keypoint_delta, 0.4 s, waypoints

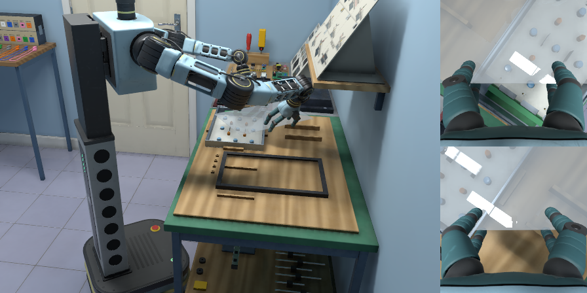R 255 690 1494, -23 87 44, 89 0 46, 94, tips 19 -55 131, 19 55 131, -19 56 131, -19 -55 131. L 147 690 1667, 23 87 -44, -89 0 -46, 112, tips 19 66 131, 19 -66 131, -19 -66 131, -19 66 131. Base. Camera 777, 1 47 88, 100 -2 0

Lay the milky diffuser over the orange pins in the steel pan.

R499500501496499499504499503t500500501i500500500m500500500r500500500 L500500499500499500501499499t500500500i500500500m500501501r500498501 B499502517
